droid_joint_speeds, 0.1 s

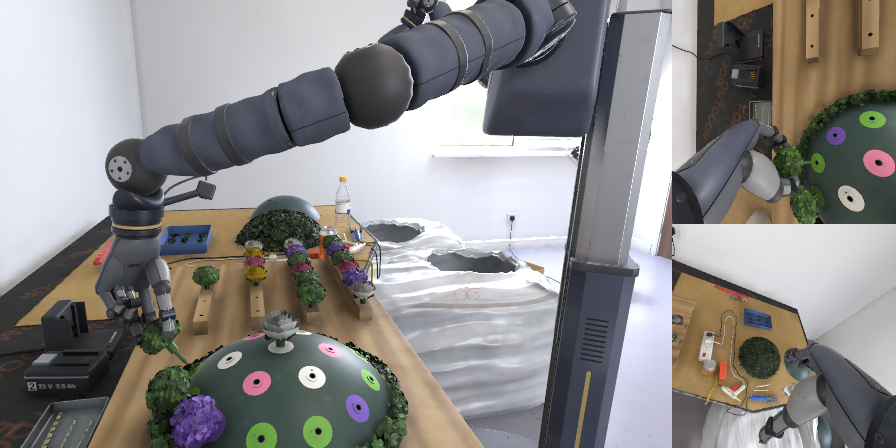R joints 68 77 -28 114 81 -98 30, 456 -393 604, 0 0 -100, 100 0 0, 96, tips 15 -12 123, 21 106 124, 4 106 125, -13 107 122, -28 104 102. L joints 53 57 -64 47 76 -68 -31, 490 590 183, -51 26 -82, -79 23 57, 38, tips 15 -20 124, 24 -74 126, 7 -73 125, -10 -43 56, -22 -42 51. Torso joints 838. Base. Camera 71 1004 471, 36 -90 -24, -93 -37 1

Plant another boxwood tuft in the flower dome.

[0.00, 0.00, 0.00, 0.00, 0.00, -0.01, 0.00, 0.00, 0.000, 0.000, 0.000, 0.000, 0.000, 0.000, 0.000, 0.000, 0.000, 0.000, 0.000, 0.000, 0.000, 0.000, 0.000, -0.01, -0.01, 0.00, -0.03, 0.00, 0.01, -0.02, 0.76, 0.000, 0.000, 0.000, 0.000, 0.000, 0.000, 0.000, 0.000, 0.000, 0.000, 0.000, 0.000, 0.000, 0.000, 0.000, 0.000, 0.000, 0.000, 0.00]
